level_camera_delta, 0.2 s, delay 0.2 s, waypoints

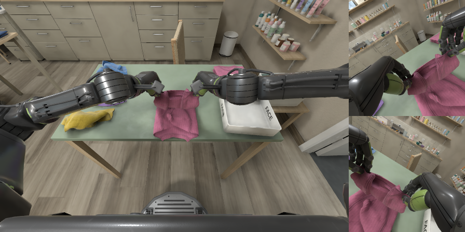R 82 354 390, -25 93 26, -12 -30 95, 0, tips 16 44 122, 21 59 126, 4 59 126, -13 52 122, -28 54 110. L -63 353 388, 26 93 25, -15 30 -94, 0, tips 16 -44 122, 21 -58 126, 4 -55 125, -12 -51 122, -28 -52 109. Base. Head 0 52. Camera 521, 0 79 62, 100 0 0

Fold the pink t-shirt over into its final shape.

R499536475514503503500t500509497i499490496m501496498r500501500l500500500 L498536475513497497500t500492497i499511496m500503498r500499500l500500500 B500500500
